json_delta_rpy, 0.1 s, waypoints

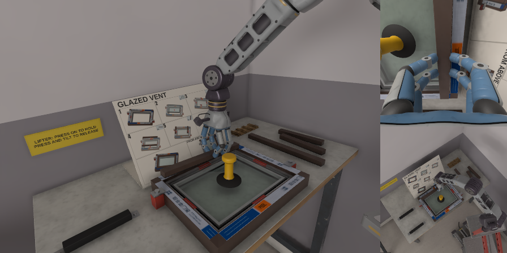R 719 421 75, -3 6 -100, 91 42 0, 19, tips 19 -17 146, 18 18 146, -18 18 146, -18 -17 145. Base. Camera 107 625 429, 91 -18 -37, -22 -97 -6

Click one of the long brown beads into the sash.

{"arm": {"position": {"x": 0.3, "y": -0.5, "z": 0.6}, "rotation": {"roll": 0.2, "pitch": 0.0, "yaw": 0.0}, "grip": 0.03, "thumb": {"thumb_x": 0.0, "thumb_y": 24.0, "thumb_z": -12.0}, "index": {"index_x": 0.0, "index_y": -35.0, "index_z": -19.0}, "middle": {"middle_x": 0.0, "middle_y": -35.0, "middle_z": -19.0}, "ring": {"ring_x": 0.0, "ring_y": 33.0, "ring_z": -18.0}}, "base": {"forward": -0.3, "left": -0.1, "turn_left": 0.0}}
